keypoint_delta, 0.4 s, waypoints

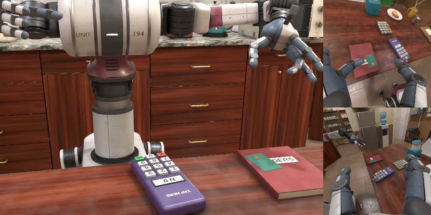R -257 38 720, 97 21 -13, -14 5 -99, 126, tips 0 -75 145, 23 74 147, 0 74 147, -23 74 147. L 282 159 812, -27 63 -73, -96 -20 18, 72, tips 0 52 145, 23 -102 129, 0 -38 140, -23 -102 129. Camera 1165, 0 31 95, 100 0 0

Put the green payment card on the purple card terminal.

R500500500 L465562423550562538519551583t500484487i500500500m500504493r500500500
